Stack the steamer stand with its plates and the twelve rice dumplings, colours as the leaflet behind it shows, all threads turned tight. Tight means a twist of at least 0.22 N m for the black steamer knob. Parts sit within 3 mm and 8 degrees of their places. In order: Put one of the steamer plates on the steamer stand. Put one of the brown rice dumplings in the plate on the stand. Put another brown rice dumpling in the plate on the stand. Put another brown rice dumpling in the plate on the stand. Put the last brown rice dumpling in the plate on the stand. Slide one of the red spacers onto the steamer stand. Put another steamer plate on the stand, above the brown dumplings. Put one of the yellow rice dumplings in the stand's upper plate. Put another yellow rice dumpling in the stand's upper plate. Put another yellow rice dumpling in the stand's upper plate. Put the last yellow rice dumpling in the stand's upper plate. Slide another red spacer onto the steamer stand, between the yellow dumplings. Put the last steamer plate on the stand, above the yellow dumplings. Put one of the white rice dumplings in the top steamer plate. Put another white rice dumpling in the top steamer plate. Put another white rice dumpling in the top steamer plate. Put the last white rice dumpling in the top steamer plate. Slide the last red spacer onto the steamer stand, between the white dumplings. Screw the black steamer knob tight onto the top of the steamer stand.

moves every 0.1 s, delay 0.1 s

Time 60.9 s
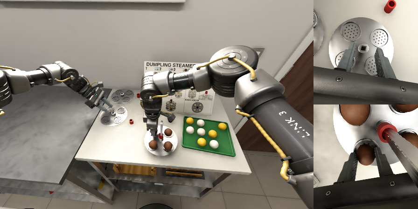C544 R498632337500600500490500400034e549536317 L435627372557582494490499401038e382546317

R501485500
R501485500
R502491499
R502501499
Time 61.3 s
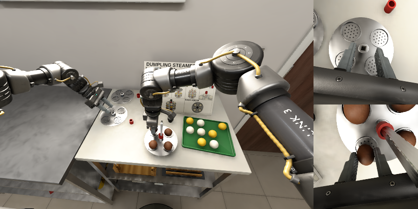C544 R498628337500600500490500400032e550533317 L435627372557582494490499401038e382546317

R502510500
R501513500
R500512500
hold
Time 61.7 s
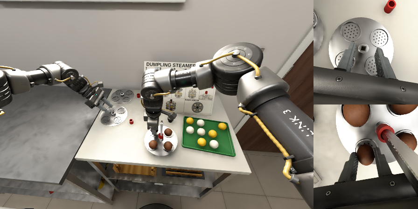C544 R498630337500600500490500400032e550535317 L435627372556582494490499401038e382546317

hold
hold
R501500499
hold
R500500500500500500518
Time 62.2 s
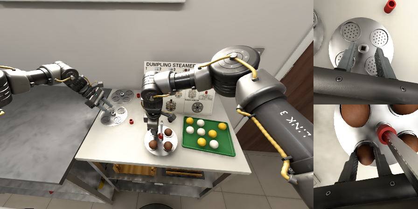C544 R498632337500600500490500400032e550536317 L435627372557582494490499401038e382546317

hold
hold
hold
R501494500
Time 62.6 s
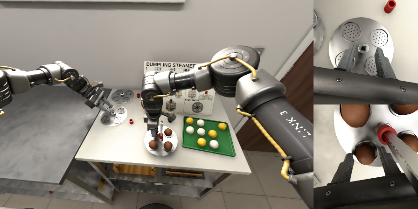C544 R498632337500600500490500400050e550536317 L435627372557582494490499401038e382546317

R501484500
R501472500
R502464501e506473496
R504464503e507472495
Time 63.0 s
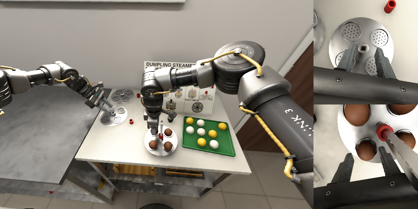C544 R499626337500600500490500400050e551532317 L435627372557582494490499401038e382546317

R508470507
R512481509
R517493512 L500500500
R521501509500500501500
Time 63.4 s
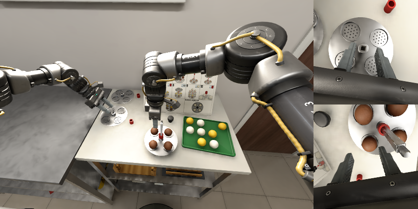C544 R501615339500600500490500400050e554523315 L435627372557582494490499401038e382546317

R525500501
R525498491
R523497485
R518504483
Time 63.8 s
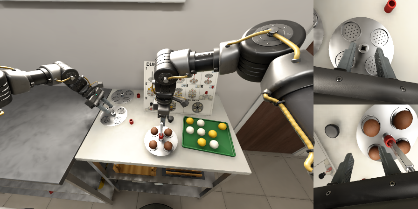C544 R510614340499600500490500400050e563523316 L435627372557582494490499401038e382546316

R513515487
R508524492
R505524496e501512503
R502517499e499508502
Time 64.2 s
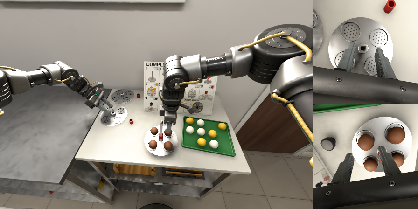C544 R516619335499600500490500400050e570526317 L435627372557582494490499401038e382546317

R500508499
hold
hold
hold
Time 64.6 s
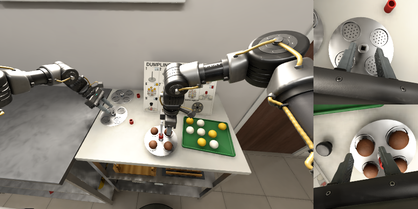C544 R516624334499600500490500400050e569528317 L435627372557582494490499401038e382546317

R500511501
R500521501500500499500
R500524500
R500518500
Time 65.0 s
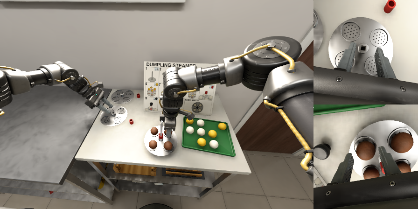C544 R516629335500600500490500400050e569531318 L435627372556582494490499401038e382546317

R500510500
hold
hold
R500500500500500500481
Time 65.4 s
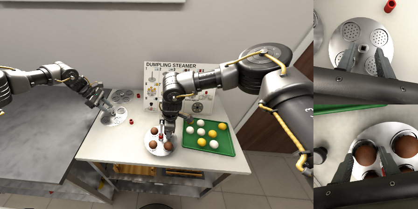C544 R516633335500600500490500400050e568535318 L435627372556582494490499401038e382546317

hold
hold
hold
R500499500
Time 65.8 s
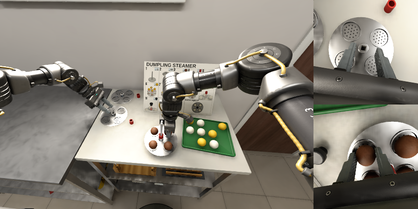C544 R516633335500600500490500400036e568535318 L435627372557582494490499401038e382546317

R500492500
R500485500
R501485500
R503491500 L501501500
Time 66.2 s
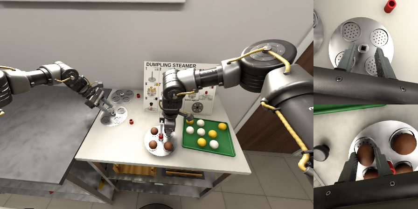C544 R516629335500600500490500400033e568533318 L435627372557582494490499401038e382546317

R503501500 L505511500501500499500
R503510500 L509521501
R501514500 L509525500
R500511501 L507520501
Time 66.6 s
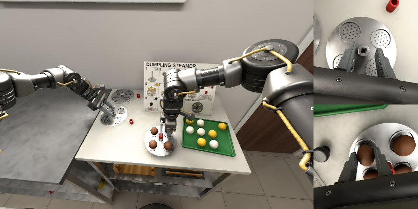C544 R517630335500600500490500400033e569533318 L437632372557582494489500401038e382549317

R500506500 L504512500
hold
hold
hold
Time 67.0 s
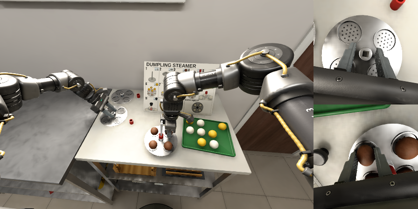C544 R517633335500600500490500400033e569535318 L438637372557582494490500401038e384552318

R500500500
R500500500500500500517 L500500500500500500462
hold
hold
hold
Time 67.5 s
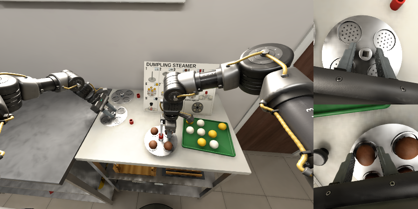C544 R517633335500600500490500400050e569535318 L438637372557582494490500401033e384552318

hold
hold
R500494500500499500500 L501494499
R500484500500498500500 L502483498
R504473499500495500500e507477496 L509470495
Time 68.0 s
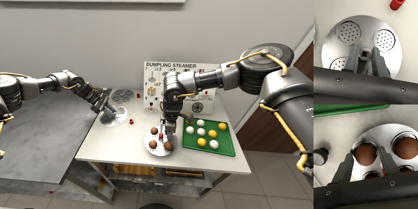C544 R517632335500600500491500400050e569535318 L438636372557582494490500401023e384552318

R511468496500491500500e513472494 L517462489
R522469493500487500500e523472492 L526459483
R533476490499484500500e534477491 L533460479
R543486488499482500500e542483490 L538462476
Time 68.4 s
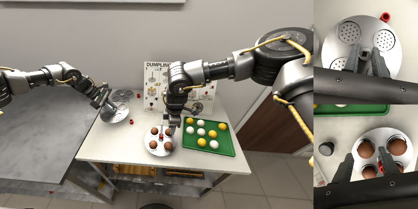C544 R521621334500600500502500400050e574525316 L444624369557582495490501401023e381545316

R548495487500482500500e546490489 L540465476
R551503486500482500500e546497488 L541467475
R551507486500481500500e547499486 L542469474
R547512486499482500500 L543470473
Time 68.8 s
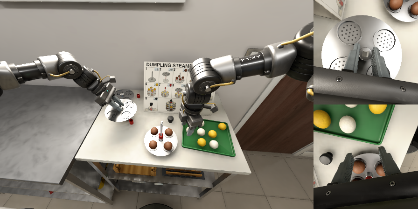C544 R539618329500600500526500403050e591520311 L459610359557582495490500401023e379539314

R541517488499483500500 L543472473
R531520491499486500500 L543472473e515485508
R519520495500489500500 L543473473e517484509
R509515498500493500500 L543475472e520484510
